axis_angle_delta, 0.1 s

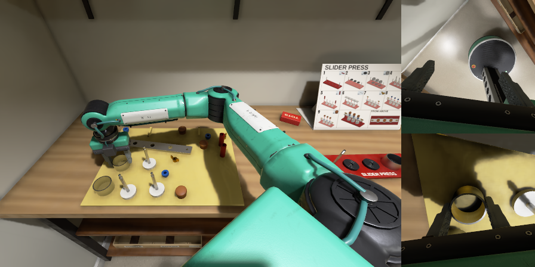R 617 -52 35, 1 0 -100, -42 -91 -1, 56. L 350 353 328, 0 0 -100, 0 -100 0, 110. Base. Head -37 42. Camera 121 -49 526, 59 -45 -67, -61 -80 0

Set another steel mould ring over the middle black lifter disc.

right position: 0.0 -0.3 1.4; rotation: -0.12 0.13 -0.98 0.5; gripper: 4.5
left position: 0.0 0.0 0.0; rotation: 0.75 -0.66 -0.01 0.1
base: 0.0 0.0 0.0
head: 0.2 0.0
